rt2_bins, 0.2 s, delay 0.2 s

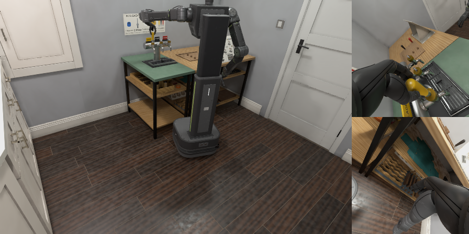R 163 -299 660, -7 -19 -98, 99 13 -10, 81, tips 13 -10 103, 18 89 104, 3 90 105, -11 90 102, -24 88 86. L 577 350 1082, 0 0 -100, -37 93 0, 22, tips 13 -21 104, 20 -55 106, 5 -55 105, -8 -34 48, -18 -34 43. Base. Camera -1615 747 1515, 80 -25 -55, -27 -96 5

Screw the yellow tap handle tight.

0 128 128 128 128 128 128 0 128 128 128 128 128 128 128 128 128 128 128 128 128 128 128 128 128 128 128 128 128 150 128 131 128 128 124 128 128 125 128 128 128 129 128 129 129 128 128 128
